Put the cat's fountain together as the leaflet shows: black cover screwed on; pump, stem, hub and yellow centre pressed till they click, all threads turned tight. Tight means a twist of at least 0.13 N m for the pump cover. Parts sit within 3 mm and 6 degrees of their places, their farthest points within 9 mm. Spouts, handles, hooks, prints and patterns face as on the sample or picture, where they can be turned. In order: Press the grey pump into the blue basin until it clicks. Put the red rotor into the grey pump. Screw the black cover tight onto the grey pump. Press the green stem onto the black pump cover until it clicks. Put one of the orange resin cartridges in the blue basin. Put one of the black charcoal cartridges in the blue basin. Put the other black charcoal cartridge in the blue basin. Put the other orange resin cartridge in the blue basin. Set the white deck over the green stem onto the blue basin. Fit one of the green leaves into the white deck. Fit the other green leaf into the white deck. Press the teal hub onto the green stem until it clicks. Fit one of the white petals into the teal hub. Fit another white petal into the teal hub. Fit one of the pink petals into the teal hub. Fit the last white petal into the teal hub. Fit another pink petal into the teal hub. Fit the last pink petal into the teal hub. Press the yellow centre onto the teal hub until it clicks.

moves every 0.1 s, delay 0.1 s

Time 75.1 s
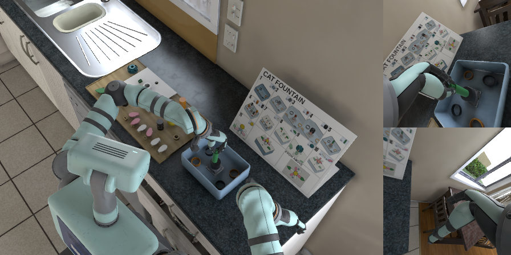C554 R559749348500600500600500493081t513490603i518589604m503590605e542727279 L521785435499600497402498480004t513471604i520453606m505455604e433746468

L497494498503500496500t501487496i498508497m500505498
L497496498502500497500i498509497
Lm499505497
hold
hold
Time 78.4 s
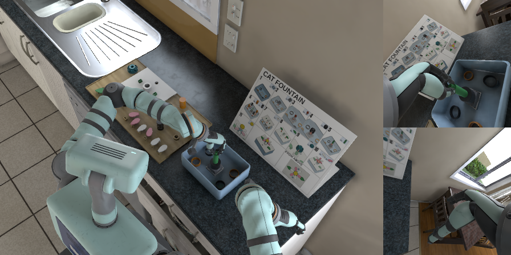C554 R558749348500600500600500493081t513490603i518589604m503590605e542727279 L520788435505600497402505480003t512470604i520454605m504456604e431750470

L499503501
L499500501t502490497i499506498m500503499
Lt501496499i500502499m500501499
L499499501t500501500i500499500m500499500
Lt500501500i500498500m500498500
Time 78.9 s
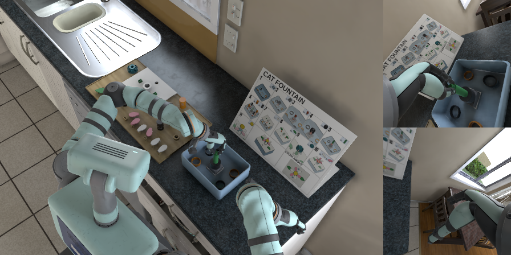C554 R559749348500600500600500493081t513490603i518589604m503590605e542727279 L521788435504600497402504480003t512471604i520453606m504456604e431749469

Lt500502500i499498500m500498500
Lt500502500i499498500m500497500
Lt500506500i500493500m500493501
Lt500507500i500493500m500492501
Lm501493501
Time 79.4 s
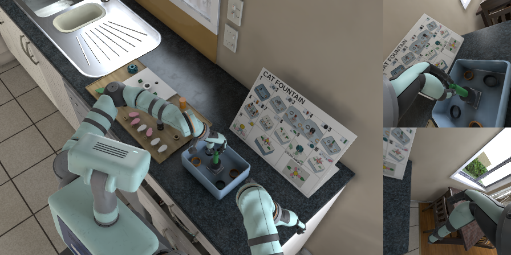C554 R559749348500600500600500493081t513490603i518589604m503590605e542727278 L521788435504600497402503480011t512474604i520449606m504451604e431749469

L498499499t501501500
L498497499m501498500
L498491500
L499485501t500501500i500498500m500497500
L498484503499499500500t500507500i500492500m500492500
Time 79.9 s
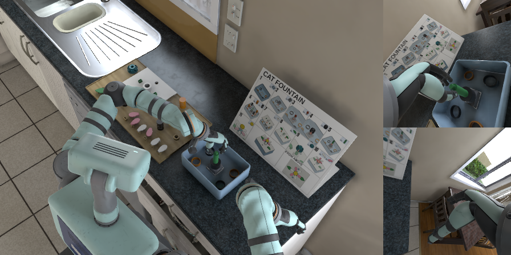C554 R559749348500600500600500493081t513490603i518589604m503590605e542727278 L520786435504600497402504480021t513478604i520444606m505444605e431748469

L495485507500498500500t500509500i500490500m500490500
L491489516500495500500
L487495526500492501500
L482502538501490501500
L479508546501487501500
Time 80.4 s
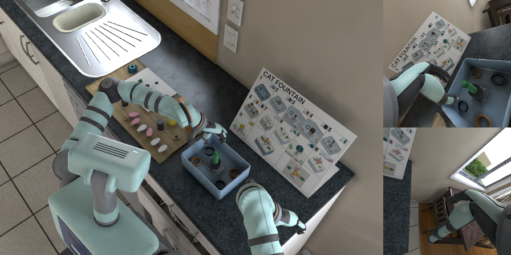C554 R559749348500600501600500493081t513490603i518589604m503590605e542727278 L517780442504600497404503473040t512487604i520434606m505434605e426744470

L478510548500486501500
L478511548500486501500
L478511548501486501500
L478511548501486501500
L478511548501486501500
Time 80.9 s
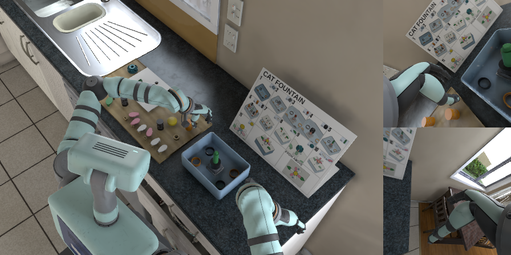C554 R559749348500600500600500493081t513490603i518589604m503590605e542727278 L506786468503600498414501449041t512487604i520434606m505434605e412747474

L478511548501486501500
L478512548501486501500
L478512548501486501500
L478511548501486501500
L479511546500487501500
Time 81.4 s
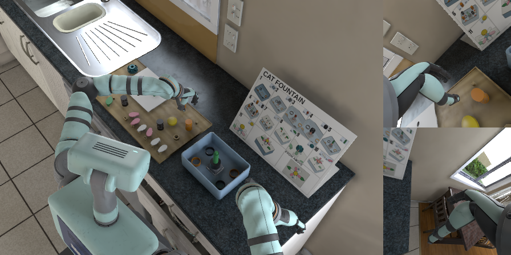C554 R559749348500600500600500493081t513490603i518589604m503590605e542727278 L494794496501600500430500428041t512487604i520434606m505434605e402750476

L482508539501488500500
L487506529501491500500
L493502515
hold
L499498499
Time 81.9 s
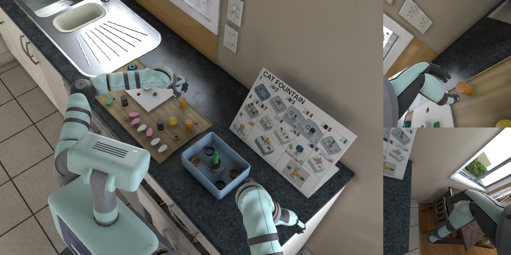C554 R559749349500600500600500493081t513490603i518589604m503590605e542727278 L486798514500600499444500417041t512487604i520434606m505434605e400753476

hold
L499499499500499500500
hold
L502501498e505498500
L505506495
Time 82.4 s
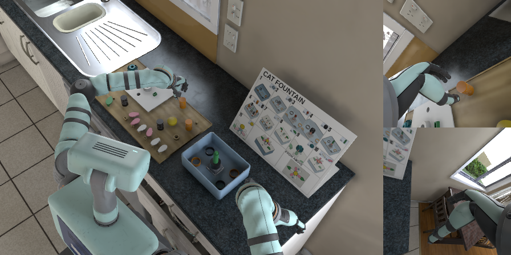C554 R559749348500600500600500493081t513490603i518589604m503590605e542727278 L486799514500600500445500416041t512487604i520434606m505434605e400753476

L505510495
L503510496
L501510497
L500510498
L499507499
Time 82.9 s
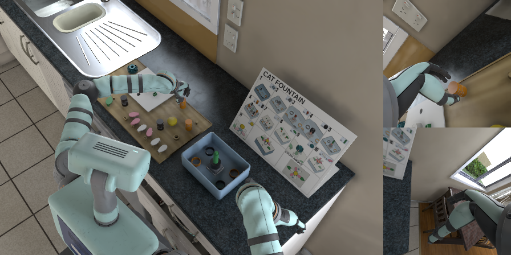C554 R559749348500600500600500493081t513490603i518589604m503590605e542727278 L488805513500600500445500416041t512487604i520434606m505434605e402754476

hold
hold
Lt500496500i500503500m500502500
Lt500494500i500505500m500505500
Li500506500
Lt500496500i500506500m500505500
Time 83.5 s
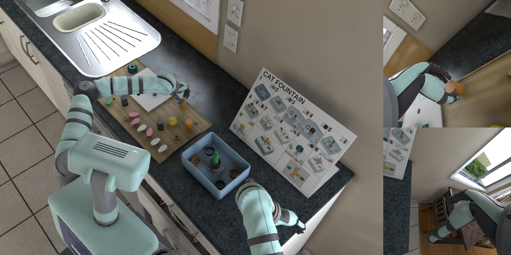C554 R559749348500600500600500493081t513490603i518589604m503590605e542727278 L488806513500600500445500416033t513483604i520437606m505437605e402755476

Lt500496500i500506500m500505500
Lt500496500i500506500m500505500
Lt500496500i500506500m500505500
Lt500501500i500501499m500505500
Lt500498499i500503499m499500500
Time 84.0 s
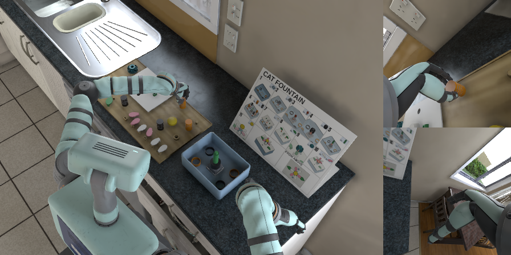C554 R559749348500600500600500493081t513490603i518589604m503590605e542727278 L488806513500600500445500416024t512480605i520444606m505444605e402755476

Lt501493499i500504499m500501500
Lt501488498i499506499m500502499
Lt501487497i499507498m500504498
hold
Lt501488497i499508498m500505498
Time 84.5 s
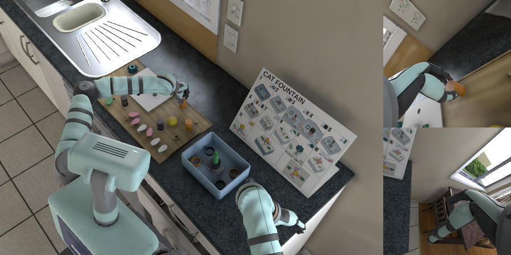C554 R559749348500600500600500493081t513490603i518589604m503590605e542727278 L488806513500600500445500416022t512479604i520444606m505444605e402755476

hold
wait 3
L500498499
hold
hold
L499498499
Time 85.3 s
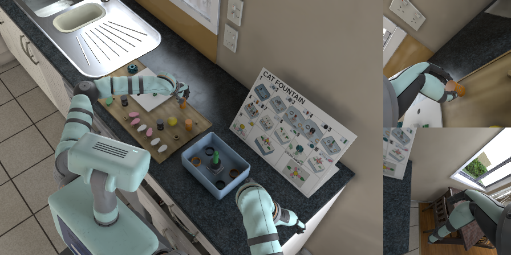C554 R559749348500600500600500493081t513490603i518589604m503590605e542727278 L488806513500600500445500416022t512479604i520444606m505444605e402755476

hold
L499497499
L499490499
L500481497
L503475492
L507472487500498500500
L511472480500497500500
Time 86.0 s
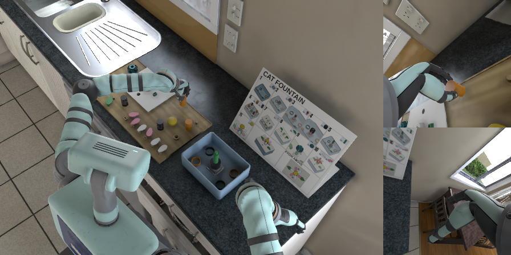C554 R559749348500600500600500493081t513490603i518589604m503590605e542727278 L489799511500600500445500416022t512479604i520444606m505444605e402753476

L516475472500496500500
L521479463500495500500
L524483457500494500500
L525487455500493500500
L526490454500493500500t503488497
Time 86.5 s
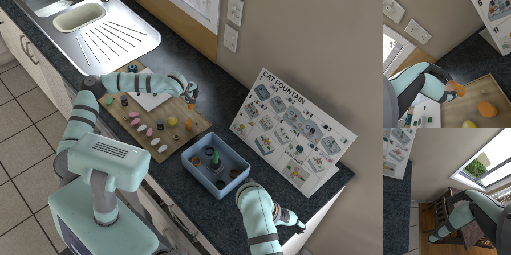C554 R559749348500600500600500493081t513490603i518589604m503590605e542727278 L499787494500600500453500412022t512479604i520444606m505444605e412745474

L526493453499493500500
L526496453499494500500
L526497454500494500500
L525498454500493500500
L525499454499493499500
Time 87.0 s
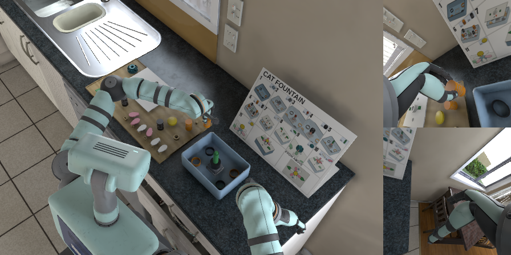C554 R559749348500600500600500493081t513490603i518589604m503590605e542727278 L514785469500600500464500407022t514479604i520444606m505444605e433739466

L526501454499494499500
L526503454499494499500
L524506455500493499500
L523510458500494500500t500488497i498509498
L521514461500495500500
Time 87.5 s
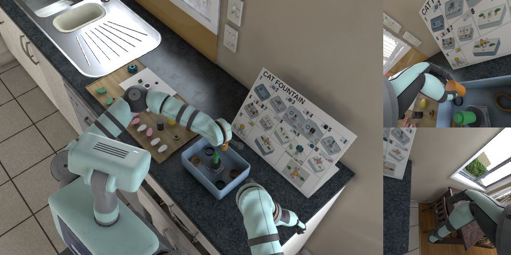C554 R559749348500600500600500493081t513490603i518589604m503590605e542727279 L529787443501600499477499403022t514479604i520444606m505444605e454735450

L516518469500495499500
L511520479
L506521487499498499500
L502520493
L499511498
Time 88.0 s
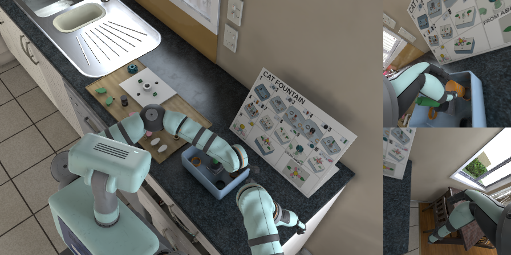C554 R559749348500600500600500493081t513490603i518589604m503590605e542727279 L538798428501600499485499401022t512479604i520444606m505444605e467740436

L498502499
hold
hold
hold
hold
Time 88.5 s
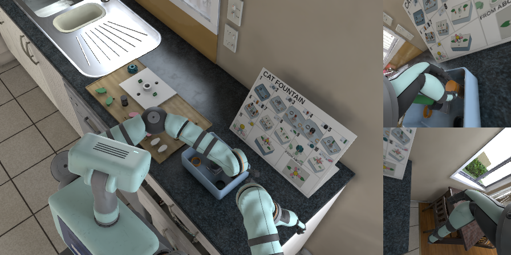C554 R559749348500600500600500493081t513490603i518589604m503590605e542727279 L539801428501600499485499401022t512479604i520444606m505444605e467742435

L498499501
hold
L498498501
hold
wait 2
L498500499501500498500
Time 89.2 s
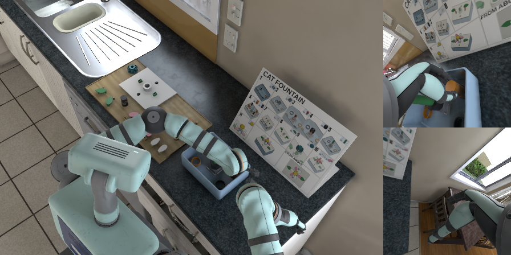C554 R559749348500600500600500493081t513490603i518589604m503590605e542727279 L539801428501600499485499401022t512479604i520444606m505444605e467742436

L498503499501500497500
L498504500501500498500
L498504500
L498505500
L498505500
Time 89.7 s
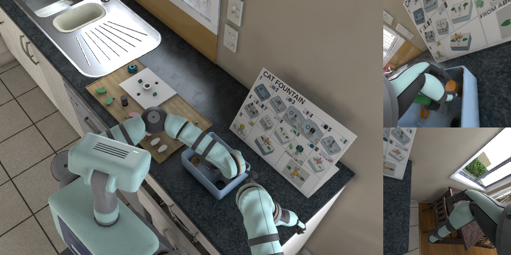C554 R559749348500600500600500493081t513490603i518589604m503590605e542727279 L538804428504600500485501401022t512479604i520444606m505444605e467743436

L498504500
L498503500t501491498i499506498m500503499
Lt500497500i500502500m500501500
Lt500501500i500499500m500499500
L499498500t500501500i500499500m500499500
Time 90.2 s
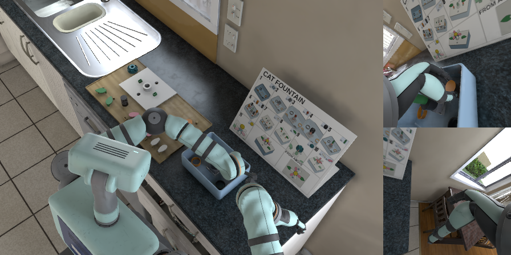C554 R559749348500600500600500493081t513490603i518589604m503590605e542727279 L538806428504600500485501401024t512480605i520444606m505444605e467745436

Lt500501500i500498500m500498500
Lt500502500i500498500m500497500
Lt500505500i500494500m500495500
Lt500503500
Li500497499
L498497500
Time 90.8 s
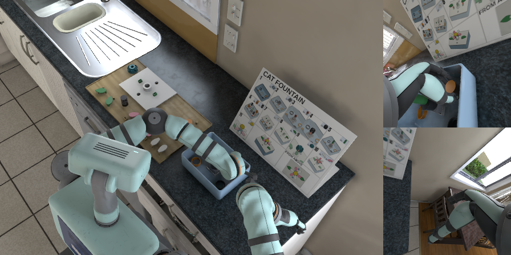C554 R559749348500600500600500493081t513490603i518589604m503590605e542727279 L539806428504600500485501401033t512484605i520438606m505439605e467745436

L498491500
L498483500
L498474500
L496467501t501502500i500498500m500497500
L492465505t501503500i500497500m500496500
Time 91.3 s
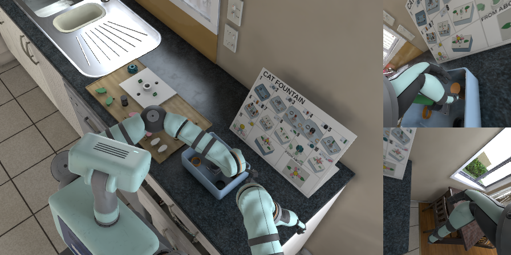C554 R559749348500600500600500493081t513490603i518589604m503590605e542727279 L538800428504600500485501401034t512485605i520437605m505438605e466741436

L488466508500501500500
L481470513500502500500
L475474519500503500500t500501500
L468479524500503501500
L462483528500504501500
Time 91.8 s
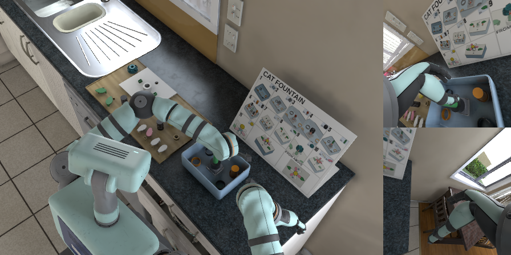C554 R559749348500600501600500493081t513490603i518589604m503590605e542727279 L531783434504600500482501402040t513487605i520434605m505434605e457729443

L458489532500504501500e461497534
L456494533500504501500e456503535
L456498533500504501500
L456501533500504501500
L457504533500505501500
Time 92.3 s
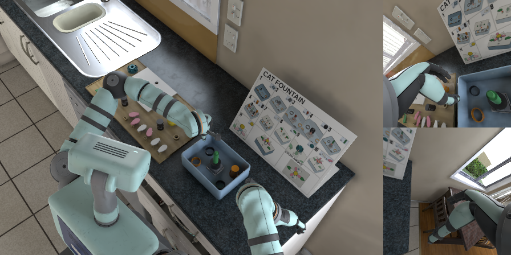C554 R559749348500600500600500493081t513490603i518589604m503590605e542727278 L508778451504600500474501403041t513487605i520434605m505434605e434727461

L457505533500505501500
L456507533500504501500
L457508533500504501500
L458509532500504501500
L457509532500504501500
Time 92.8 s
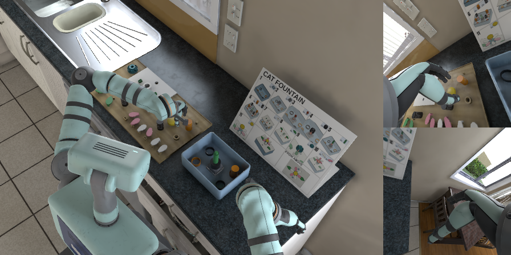C554 R559749348500600500600500493081t513490603i518589604m503590605e542727278 L485782469503600500465501406041t513487605i520434605m505434605e404733471

L457509532500504501500
L458510531500504501500
L458510531500505501500
L458509532500505501500
L458509532501504501500
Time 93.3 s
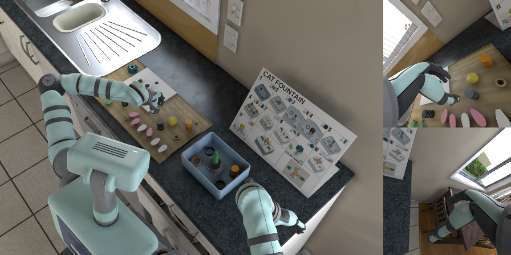C554 R559749348500600500600500493081t513490603i518589604m503590605e542727278 L462788487502600499457500410041t513487605i520434605m505434605e375739468

L458510532501504501500
L458509531500504501500
L458509531500505500500
L458509531501505500500
L459509530501504501500
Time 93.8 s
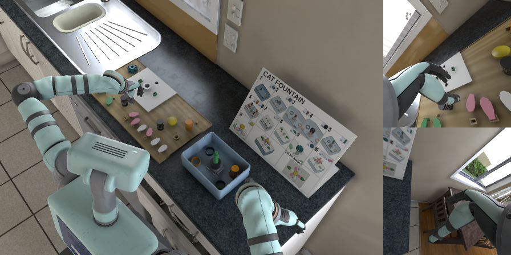C554 R558749348500600500600500493081t513490603i518589604m503590605e542727279 L438794505501600499450500414041t513487605i520434605m505434605e357739458

L466508525501503501500
L475505519501503500500
L487502510
L495499502
hold
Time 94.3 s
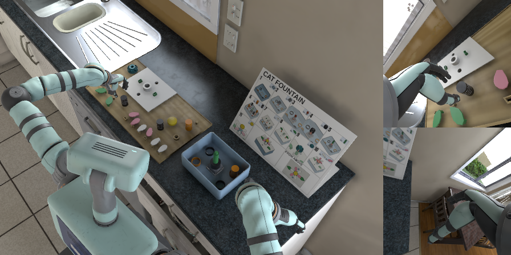C554 R558749349500600500600500493081t513490603i518589604m503590605e542727279 L422798517501600500445501417041t513487605i520434605m505434605e352738453

hold
hold
hold
L501499498
L502499497
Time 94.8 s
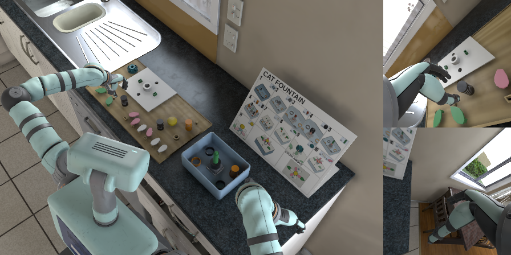C554 R558749349500600500600500493081t513490603i518589604m503590605e542727279 L422798517500600500445501417041t513487605i520434605m505434605e352738453

hold
hold
hold
L503504497
L506509495
L505510495
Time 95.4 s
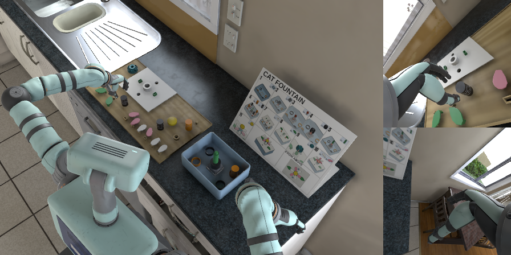C554 R558749348500600500600500493081t513490603i518589604m503590605e542727279 L423799517501600500445501417041t513487605i520434605m505434605e353738454

L503510496499500501500
L501510498
L500508499500500500500
L499504499
hold
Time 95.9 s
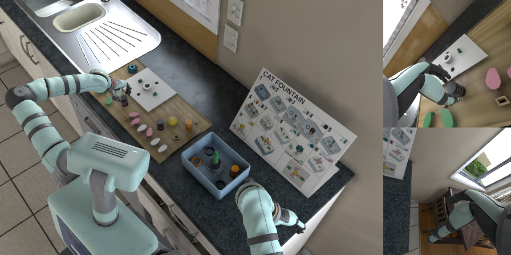C554 R559749349500600500600500493081t513490603i518589604m503590605e542727279 L425805515500600500445500417041t513487605i520434605m505434605e354739455

hold
L500498499t500497500i500503500m500503500
Lt500494500i500505500m500505500
Lm500505500
Lt500495500i500505500m500505500
Lt500495500i500504500m500505500
